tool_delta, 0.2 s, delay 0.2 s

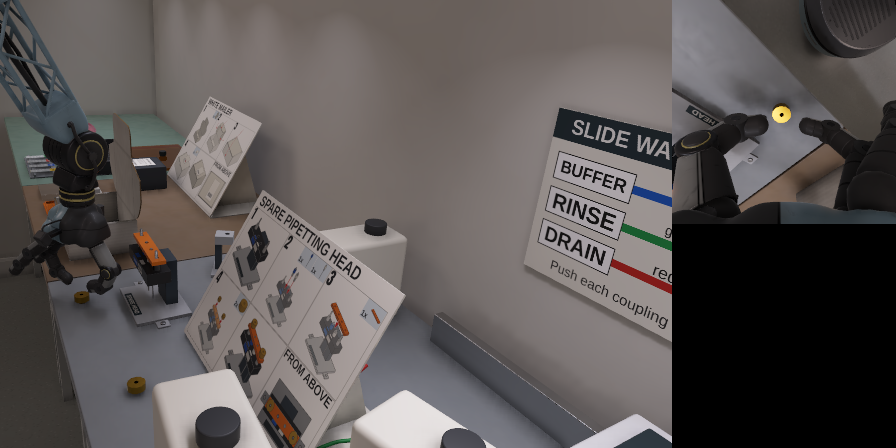R -457 556 971, -6 100 1, -95 -6 31, 38, tips 0 -32 158, 30 124 157, 0 29 160, -30 125 157. Camera 592, 3 37 93, 100 -8 0

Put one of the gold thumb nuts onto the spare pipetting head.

R501499528500500500500t500500500i500500500m500500500r500500500
